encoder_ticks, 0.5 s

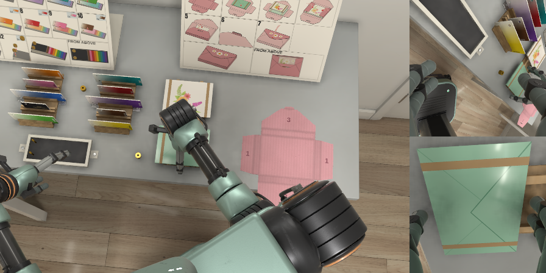R joints 4 -5 83 -6 -87 38, 438 -205 27, 1 -1 -100, 79 -61 1, 125, tips 0 -72 146, 12 71 147, -12 71 147. L joints 13 2 84 36 -85 98, 531 119 137, 18 -56 -81, 8 -81 58, 101, tips 0 60 146, 12 -58 147, -12 -58 147. Torso joints 876. Base. Camera 92 -50 1308, 25 -16 -95, -54 -84 0
2091,1989,2995,1982,1063,2485,125,0,-72,146,12,71,147,-12,71,147,2192,2068,3009,2455,1075,3165,101,0,60,146,12,-58,147,-12,-58,147,876,0,0,2048

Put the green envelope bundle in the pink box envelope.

2091,1988,2989,1982,1071,2486,104,0,-60,146,12,59,147,-12,59,147,2191,2068,3009,2455,1075,3165,101,0,59,146,12,-58,147,-12,-58,147,876,0,0,2048
